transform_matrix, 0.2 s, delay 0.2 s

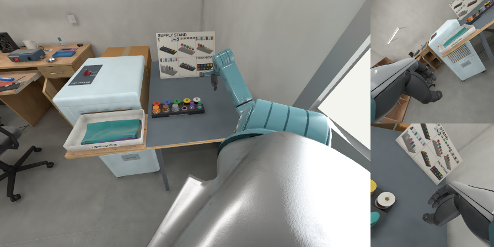R 321 -730 122, -7 -15 -99, 51 -86 10, 27, tips 15 26 124, 22 68 125, 4 68 125. L 418 218 147, 20 -14 -97, -80 55 -25, 32, tips 15 -23 124, 21 -70 125, 4 -70 125. Base. Head -59 46. Camera 110 -69 523, 36 -60 -72, -86 -51 0
right matrix: 0.860 0.505 -0.072 0.321 0.491 -0.858 -0.153 -0.730 -0.139 0.097 -0.986 0.122; gripper: 0.027; thumb: 0.015 0.026 0.124; index: 0.022 0.068 0.125; middle: 0.004 0.068 0.125
left matrix: -0.567 -0.798 0.204 0.418 -0.824 0.549 -0.140 0.218 0.000 -0.247 -0.969 0.147; gripper: 0.032; thumb: 0.015 -0.023 0.124; index: 0.021 -0.070 0.125; middle: 0.004 -0.070 0.125
base: 0.000 0.000 0.000
head: -1.030 0.801

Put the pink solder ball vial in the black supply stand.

right matrix: 0.784 0.601 -0.155 0.311 0.589 -0.799 -0.120 -0.735 -0.196 0.003 -0.981 0.097
left matrix: -0.567 -0.798 0.204 0.417 -0.824 0.549 -0.140 0.218 0.000 -0.247 -0.969 0.147; gripper: 0.031; index: 0.021 -0.071 0.125
head: -1.028 0.801
